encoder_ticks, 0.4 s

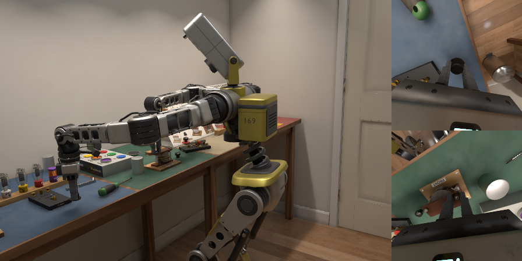R joints 91 -1 -91 87 -89 89 -71, 378 87 88, 0 -1 -100, 35 94 -1, 17. L joints 73 85 -78 82 89 -85 41, 378 554 55, 0 0 -100, -71 71 0, 27. Torso joints 347. Base. Camera -539 1303 501, 49 -84 -21, -87 -50 -4
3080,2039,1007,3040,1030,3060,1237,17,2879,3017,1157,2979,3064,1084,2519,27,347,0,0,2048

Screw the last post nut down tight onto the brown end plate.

3080,2039,1007,3040,1030,3060,1237,0,2879,3017,1157,2979,3064,1084,2519,12,347,0,0,2048
